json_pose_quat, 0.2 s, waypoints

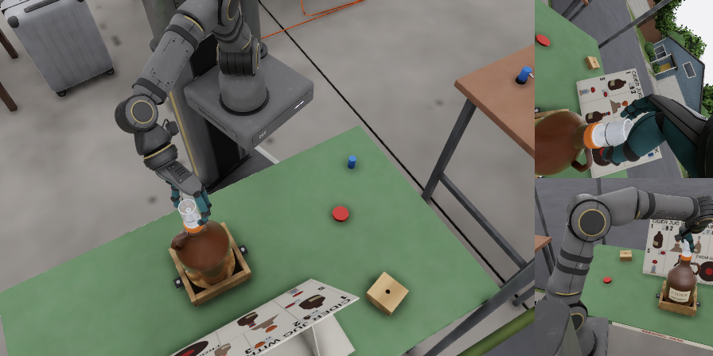R 349 -403 294, 12 -29 -95, 98 19 7, 56, tips 13 5 104, 18 73 105, 4 73 105. Base. Camera 788 -576 1066, -41 36 -84, 71 70 -5
{"arm": {"position": [0.349, -0.403, 0.294], "rotation": [0.141, 0.632, 0.758, -0.072], "gripper": 0.056, "thumb": [0.013, 0.005, 0.104], "index": [0.018, 0.073, 0.105], "middle": [0.004, 0.073, 0.105]}, "base": [0.000, 0.000, 0.000]}

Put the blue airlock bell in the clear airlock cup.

{"arm": {"position": [0.349, -0.402, 0.320], "thumb": [0.013, 0.005, 0.105], "index": [0.018, 0.074, 0.105]}}
